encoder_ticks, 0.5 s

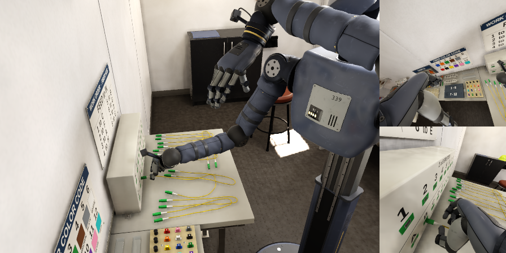R joints 17 16 0 79 -28 -90 120, 531 -481 959, 39 -20 -90, -46 -89 0, 8, tips 18 30 106, 18 64 107, 7 43 73, -10 41 63, -22 39 57. L joints 129 5 -83 93 92 -97 88, 434 -86 1471, 0 0 -100, -100 0 0, 96, tips 15 12 123, 21 -106 124, 4 -106 125, -13 -107 122, -28 -104 102. Torso joints 911. Base. Camera 863 419 1787, -44 -73 -53, -84 54 -5
2241,2232,2053,2942,1724,1023,3418,8,18,30,106,18,64,107,7,43,73,-10,41,63,-22,39,57,3510,2111,1099,3112,3095,948,3052,96,15,12,123,21,-106,124,4,-106,125,-13,-107,122,-28,-104,102,911,0,0,2048

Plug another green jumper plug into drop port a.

2094,2220,2102,3182,1706,884,3420,8,18,31,106,18,64,107,7,43,74,-10,40,66,-22,39,60,3510,2108,1099,3109,3094,948,3051,96,15,12,123,21,-106,124,4,-106,125,-13,-107,122,-28,-104,102,911,0,0,2048
